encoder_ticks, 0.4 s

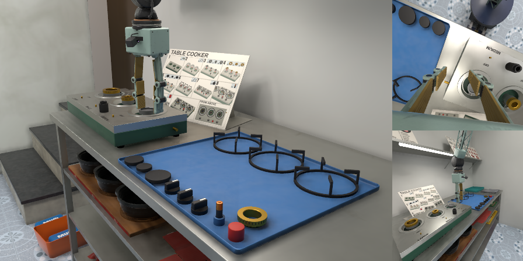R joints 12 39 110 2 31 -28, 738 -139 139, 0 2 -100, -25 97 2, 74. Torso joints 148. Base. Camera 191 -1209 427, 54 79 -30, 83 -56 0
2181,2487,3303,2072,2404,1732,74,148,0,0,2048

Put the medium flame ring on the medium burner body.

2269,2505,3279,2056,2407,1693,74,148,0,0,2048
